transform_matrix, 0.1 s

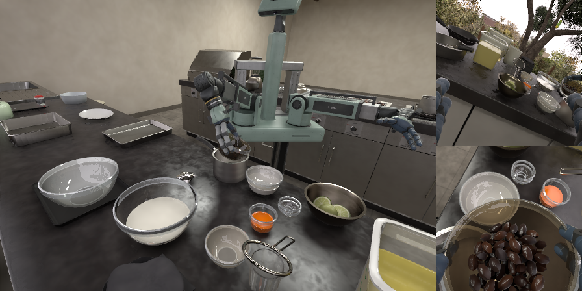R 580 -309 175, 37 43 -82, 88 -43 18, 111, tips 0 -67 147, 12 63 147, -12 60 147. L 546 332 208, 69 -72 -7, -63 -64 43, 126, tips 0 75 145, 12 -74 147, -12 -74 147. Camera 1262 -418 492, -90 7 -42, 6 100 3
right matrix: 0.277 0.885 0.375 0.580 0.792 -0.431 0.432 -0.309 0.544 0.177 -0.820 0.175; gripper: 0.111; thumb: 0.000 -0.067 0.147; index: 0.012 0.063 0.147; middle: -0.012 0.060 0.147
left matrix: 0.358 -0.631 0.688 0.546 0.255 -0.643 -0.722 0.332 0.898 0.434 -0.069 0.208; gripper: 0.126; thumb: 0.000 0.075 0.145; index: 0.012 -0.074 0.147; middle: -0.012 -0.074 0.147

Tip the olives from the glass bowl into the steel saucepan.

right matrix: 0.236 0.916 0.323 0.535 0.888 -0.338 0.311 -0.356 0.395 0.214 -0.894 0.173; gripper: 0.096; thumb: 0.000 -0.038 0.151; index: 0.012 0.025 0.147; middle: -0.012 0.027 0.147
left matrix: 0.358 -0.631 0.689 0.545 0.255 -0.643 -0.722 0.332 0.898 0.434 -0.070 0.208
